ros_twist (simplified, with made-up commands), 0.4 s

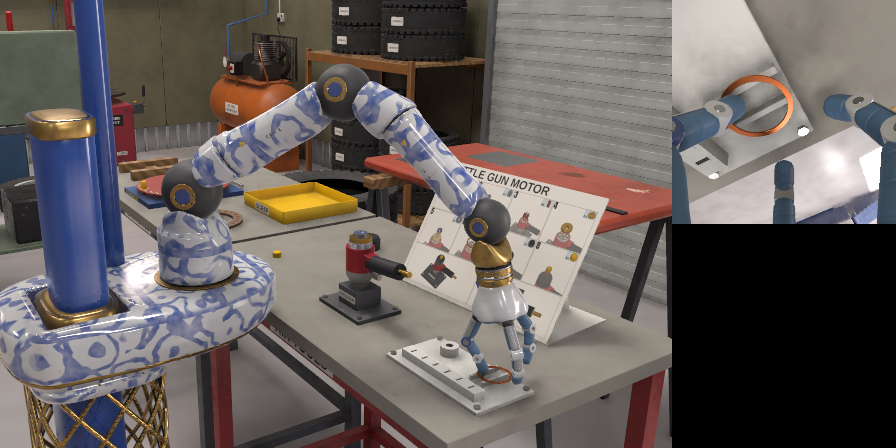R 418 -473 40, 11 -17 -98, 54 -82 21, 68, tips 0 -42 147, 37 21 146, -37 21 146. Base. Camera -423 -1263 637, 51 81 -30, 85 -53 0

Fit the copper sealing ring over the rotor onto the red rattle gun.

twist: {linear: {x: 0.008, y: 0.016, z: 0.021}, angular: {x: 0.00, y: 0.00, z: 0.00}}
gripper: {position: 0.070}
thumb: {thumb_x: 0.000, thumb_y: 0.003, thumb_z: -0.001}
index: {index_x: 0.000, index_y: 0.000, index_z: 0.000}
middle: {middle_x: 0.000, middle_y: 0.000, middle_z: 0.000}
cmd_vel: {linear: {x: 0.000, y: 0.000}, angular: {z: 0.000}}
